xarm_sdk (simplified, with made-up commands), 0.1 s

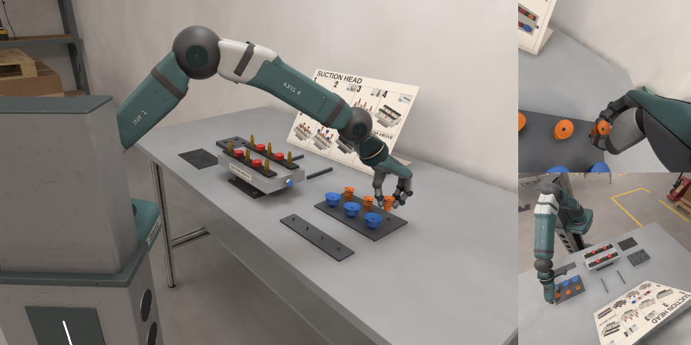R 163 -667 57, 0 0 -100, 13 -99 0, 16, tips 15 29 124, 24 60 125, 6 60 126. Base. Camera -639 -385 511, 90 4 -43, 4 -100 -1
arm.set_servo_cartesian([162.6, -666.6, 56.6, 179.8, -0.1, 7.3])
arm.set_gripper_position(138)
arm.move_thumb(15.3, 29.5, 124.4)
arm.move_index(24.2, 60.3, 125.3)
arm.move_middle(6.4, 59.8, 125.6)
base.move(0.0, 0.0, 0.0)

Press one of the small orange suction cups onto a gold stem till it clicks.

arm.set_servo_cartesian([185.1, -639.3, 87.0, 179.8, -0.1, 9.7])
arm.set_gripper_position(7)
arm.move_thumb(16.1, 41.8, 121.2)
arm.move_index(22.9, 54.0, 123.4)
arm.move_middle(6.0, 52.2, 122.6)
base.move(0.1, 0.0, 0.0)
